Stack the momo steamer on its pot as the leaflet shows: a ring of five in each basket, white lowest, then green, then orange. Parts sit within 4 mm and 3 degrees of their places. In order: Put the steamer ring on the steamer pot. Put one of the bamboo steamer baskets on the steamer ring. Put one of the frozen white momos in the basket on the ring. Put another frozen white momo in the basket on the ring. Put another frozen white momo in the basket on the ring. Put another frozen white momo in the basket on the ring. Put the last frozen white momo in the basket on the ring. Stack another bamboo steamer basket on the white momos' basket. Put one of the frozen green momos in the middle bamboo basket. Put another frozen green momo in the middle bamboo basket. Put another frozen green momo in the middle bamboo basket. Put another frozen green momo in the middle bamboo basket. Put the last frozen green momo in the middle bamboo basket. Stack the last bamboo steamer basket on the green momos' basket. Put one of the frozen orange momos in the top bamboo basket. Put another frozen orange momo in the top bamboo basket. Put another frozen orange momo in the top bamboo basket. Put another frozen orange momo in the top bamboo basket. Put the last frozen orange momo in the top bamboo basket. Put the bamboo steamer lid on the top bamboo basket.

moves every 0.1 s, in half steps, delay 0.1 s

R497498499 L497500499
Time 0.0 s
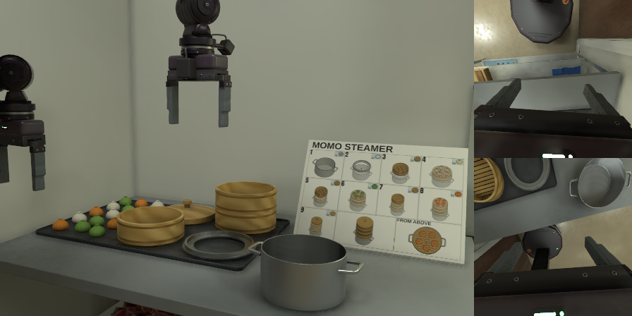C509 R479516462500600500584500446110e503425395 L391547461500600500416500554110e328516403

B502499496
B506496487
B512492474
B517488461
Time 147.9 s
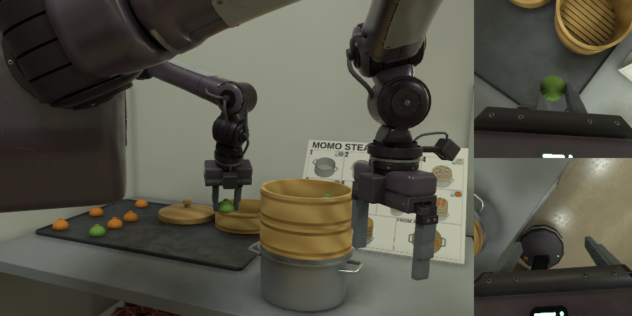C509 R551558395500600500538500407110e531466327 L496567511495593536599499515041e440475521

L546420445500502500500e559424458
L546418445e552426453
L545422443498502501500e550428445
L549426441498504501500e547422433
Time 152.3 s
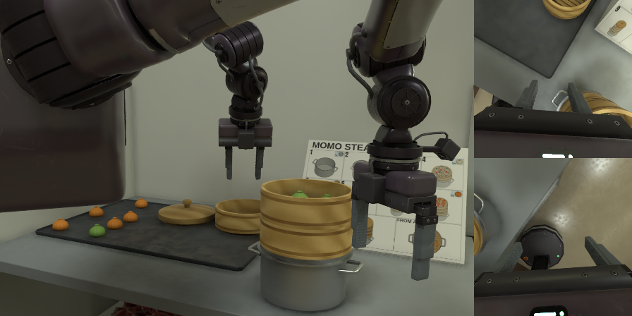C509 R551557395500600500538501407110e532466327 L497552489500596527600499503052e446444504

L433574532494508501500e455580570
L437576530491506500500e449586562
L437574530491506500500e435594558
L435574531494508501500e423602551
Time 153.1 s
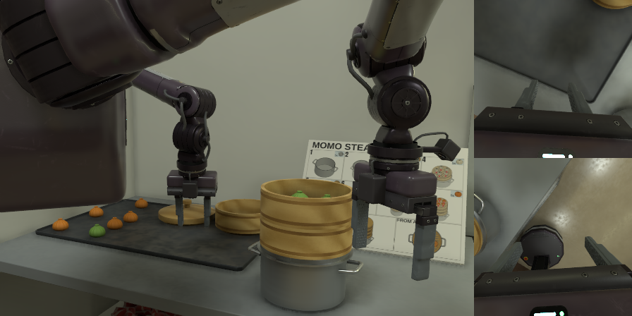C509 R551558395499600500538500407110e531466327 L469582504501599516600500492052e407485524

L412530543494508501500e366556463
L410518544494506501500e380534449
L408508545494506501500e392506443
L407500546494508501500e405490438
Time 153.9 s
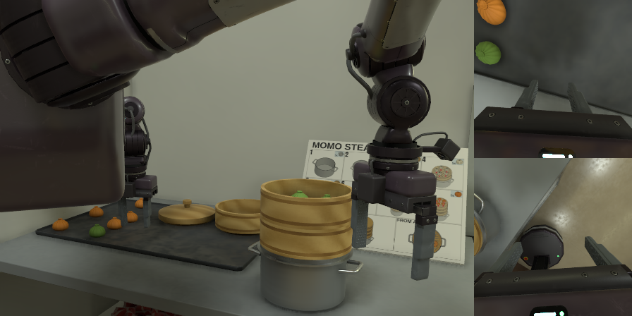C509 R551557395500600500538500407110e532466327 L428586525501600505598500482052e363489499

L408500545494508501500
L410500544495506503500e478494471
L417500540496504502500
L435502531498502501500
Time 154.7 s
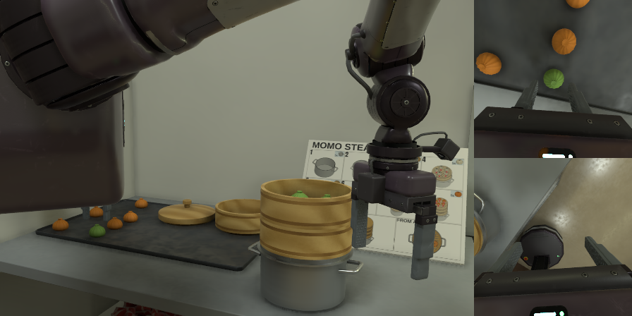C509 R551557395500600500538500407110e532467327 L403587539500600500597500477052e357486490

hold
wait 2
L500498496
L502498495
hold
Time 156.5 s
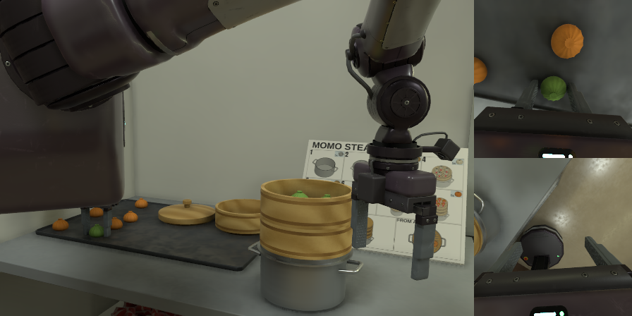C509 R551557395500600500538500407110e531467327 L403598538500600500597500477052e359489494

L499498498500500500460
L499498498500500500460
L499498498500500500460
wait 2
L499498498500500500490
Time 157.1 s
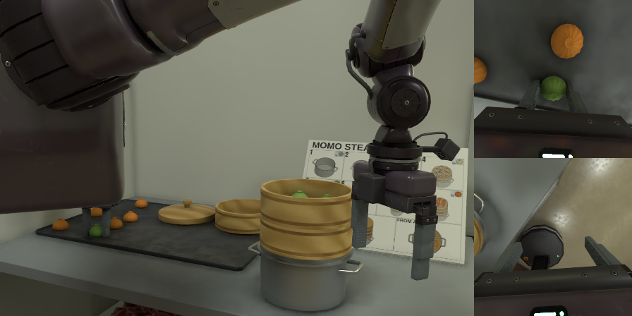C509 R551557395500600500538500407110e531467327 L403598538500600500597500477041e359489494

L499494498500500500490
L499476498500500500490
L502456495
L513446486e491496487
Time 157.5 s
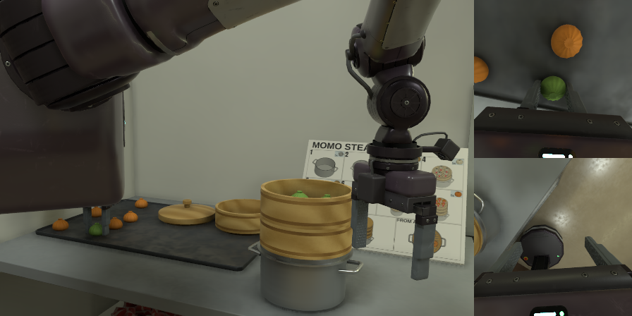C509 R551557395500600500538500407110e532467327 L403594538500600500597500477041e358487492

L530446476
L553462459500502500500
L574482442
L584492436500504500500
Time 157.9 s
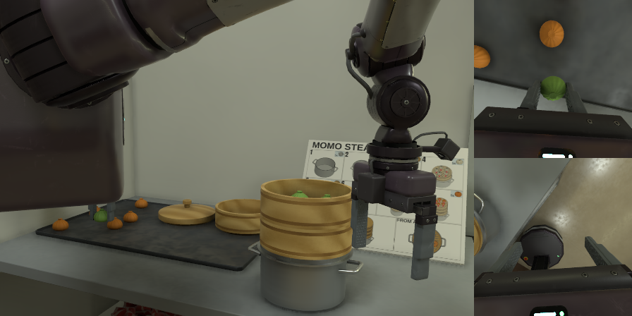C509 R551557395500600500538500407110e532466327 L412586531500600500597500476041e358487493

L586496436500506500500
L585498434500506500500
L584498432499506498500
L585498434499506498500
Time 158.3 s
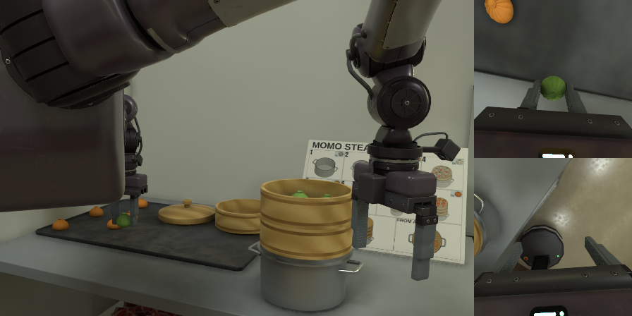C509 R551558395500600500538500407110e532466327 L431585517499600500596501472041e367488503

L585498434500506500500
L586496436500506500500
L586492436499506498500
L582480436499506498500
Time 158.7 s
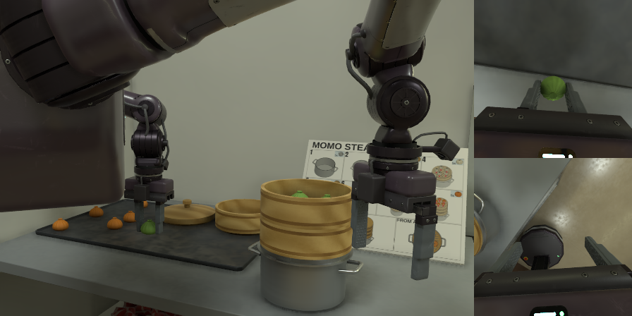C509 R551558395500600500538500407110e532466327 L451585503500600500595500468041e386490517

L580468436500506500500
L577454440500506500500
L572444443500506500500e608492526
Re501500502 L566434448500504500500e602476515
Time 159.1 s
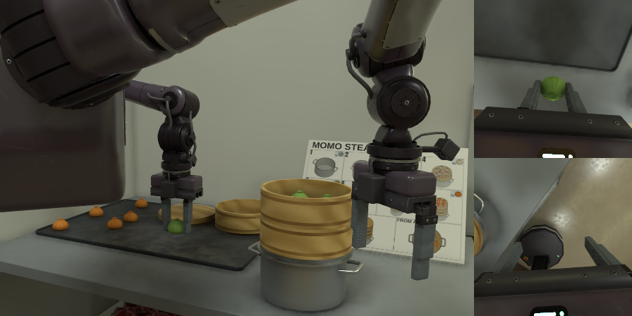C509 R551558395500600500538500407110e532466327 L469577490500600500593500463041e409490524

L560426451500504500500e595454505
L558420455500506500500e589434495
L556418456500506500500e582420485
L558420455498506501500e575412475
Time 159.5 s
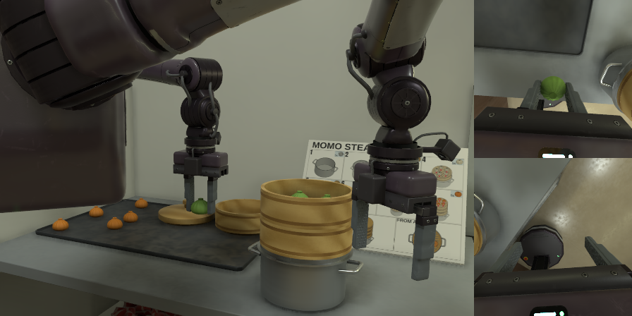C509 R551558395500600500538500407110e531466327 L484558478500600500591500459041e428476523

L559424454498506501500e569408464
L564430449500506500500e568408454
L569438446499506498500e566410441
L575450444499506498500e566418432
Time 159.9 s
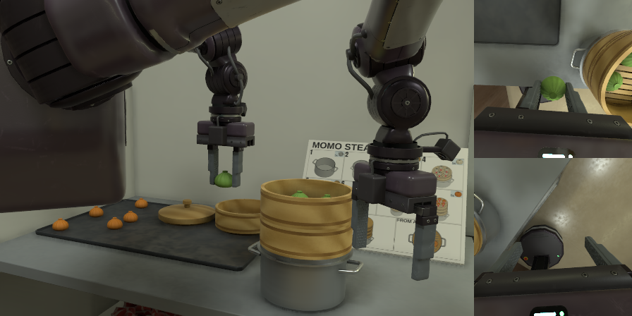C509 R551557395500600500538500407110e532466327 L496544469500600500590500456041e443456513

L577462440500506500500e573444431
L582476437499506498500e580472432
L582490437499504498500
L576506443
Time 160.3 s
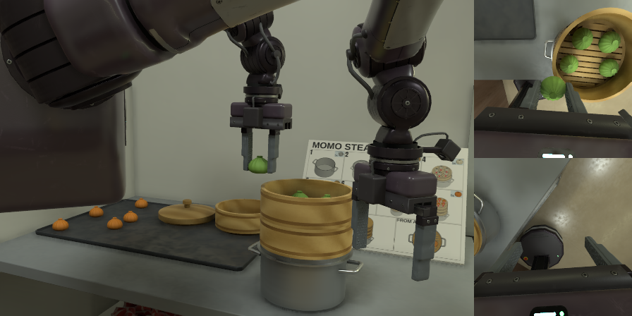C509 R551558395500600500538500407110e531466327 L515537455500600500588500452041e460447498

L565522451499502498500
L538544469
L512560489
L500560500
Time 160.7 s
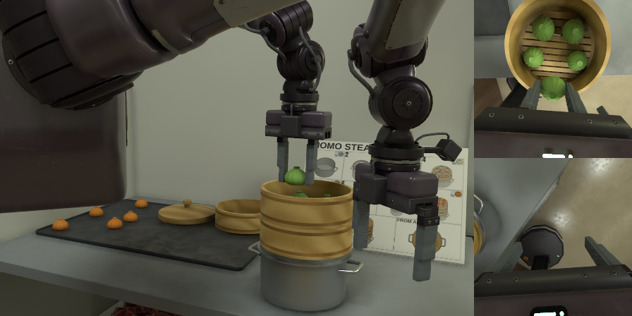C509 R551558394499600500538501407110e531466327 L527545446499600500587501451041e471452491

L496548502
L496526502
L496508500
L496500500
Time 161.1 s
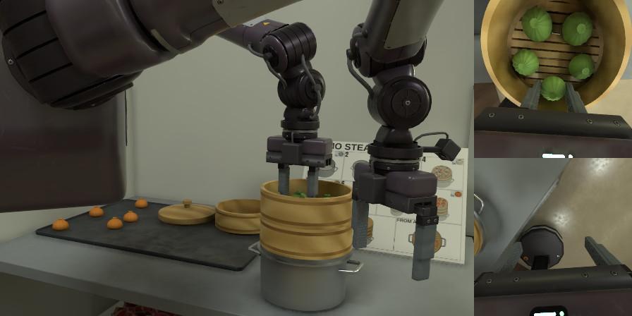C509 R551558395500600500538500407110e531466327 L527553446500600500587500451041e473456491

hold
hold
hold
L496498502
L496498505
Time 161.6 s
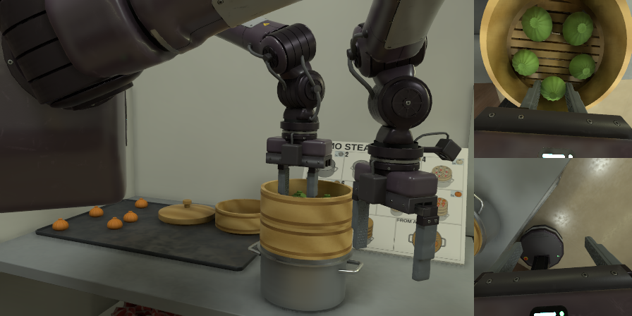C509 R551558395499600500538500407110e531466327 L527553446500600500587500451041e473456491

hold
hold
hold
L499508498
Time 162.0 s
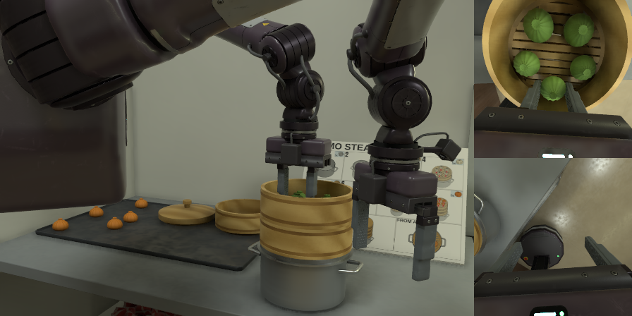C509 R551558395499600500538500407110e531466327 L526553447500600500587500451041e473456492

L498518496
L497518499
L498512501
L497508499
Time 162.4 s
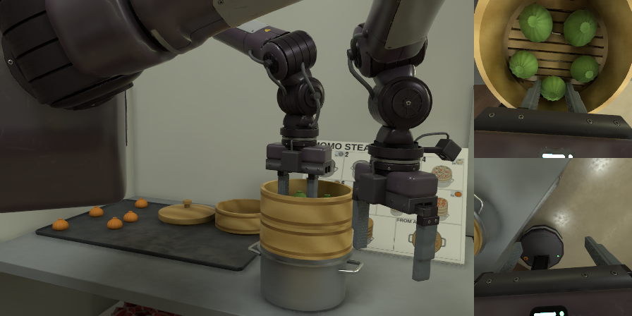C509 R551558395499600500538500407110e531466327 L527557446500600500587500451041e474458491

L496506500500500500510
L496504502500500500508
hold
hold
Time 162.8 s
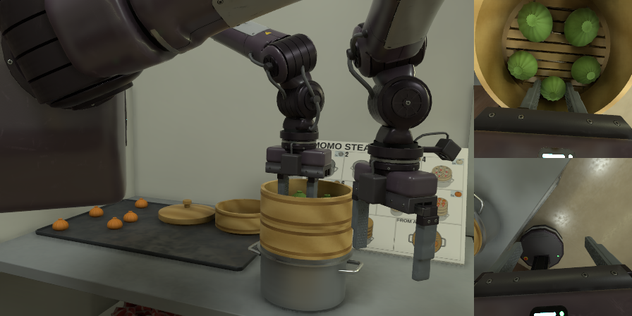C509 R551558395500600500538500407110e531466327 L526558446500600500587500451051e474458492

L498494501
L497474499
L497450499
L496430502
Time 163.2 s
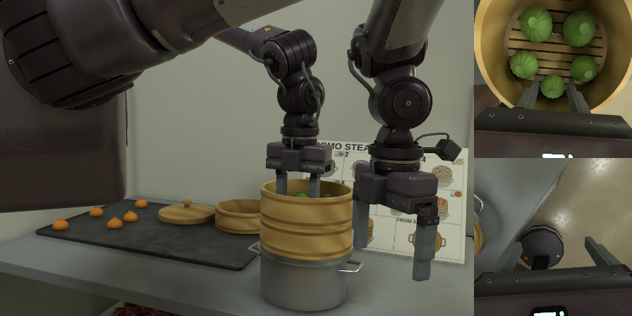C509 R551558395499600500538500407110e531466327 L527551447500600500587500451049e473456492

L497422508500502500500
L499440534500504500500
L505464563500510500479
L507484588500518500500
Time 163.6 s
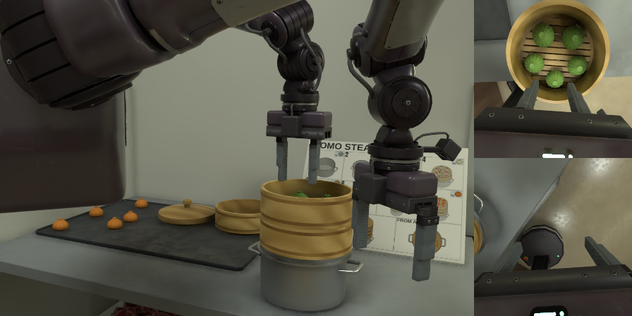C509 R551558394500600500538501407110e531466327 L528539456500600500584500446049e467450494

L507494605500524500500e473494521
L507500609500528500500
L506500607502528499500
L500506606502528499500
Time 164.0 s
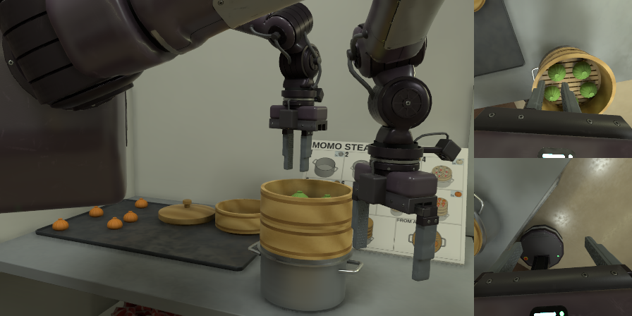C509 R551558395499600500538500407110e531466327 L530539477500600499573500431028e460450500

L496516606502530499500
L488528603500530500500e487524527
L479536599500528500500e487532531
L472546593502528499500e483540536
